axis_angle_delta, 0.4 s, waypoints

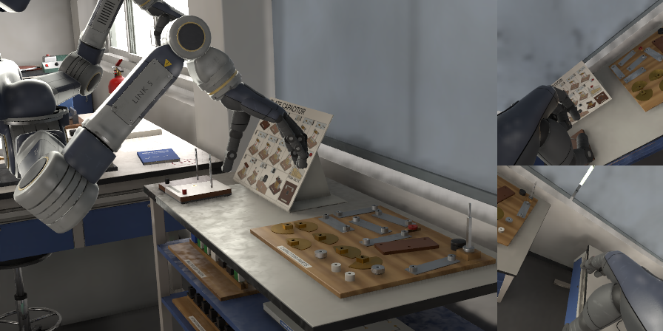R 400 -490 359, 0 0 -100, 97 -26 0, 96, tips 15 -12 123, 21 106 124, 4 106 125, -13 107 122, -28 104 102. L 520 283 476, 0 0 -100, -100 0 0, 11, tips 17 -29 107, 18 -66 108, 6 -44 74, -10 -40 66, -21 -39 60. Base. Camera -94 -1585 651, 38 89 -24, 91 -40 -5

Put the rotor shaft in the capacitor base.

right position: 0.1 -0.1 0.0; thumb: 0.0 0.0 0.0
left position: 0.1 -0.1 0.0; rotation: 0.83 0.37 0.42 0.1; gripper: 1.1; thumb: 0.0 0.0 0.0; middle: 0.0 0.0 -0.1; ring: 0.0 0.0 0.0; little: 0.0 0.0 0.0
base: 9.1 -2.8 -8.5
